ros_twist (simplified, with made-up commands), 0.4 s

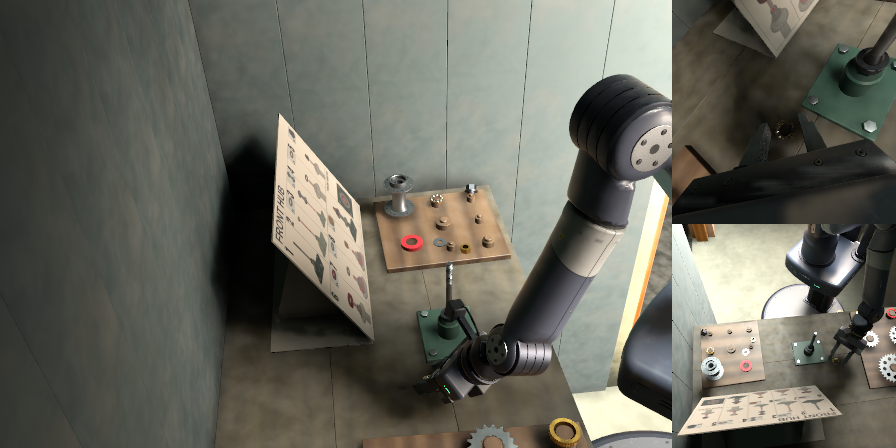R 391 335 816, 66 2 -75, 3 -100 0, 42. Camera -61 926 1727, 58 -54 -62, -73 -68 -9

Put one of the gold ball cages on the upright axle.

twist: {linear: {x: 0.003, y: 0.001, z: -0.002}, angular: {x: 0.00, y: 0.00, z: 0.00}}
gripper: {position: 0.025}
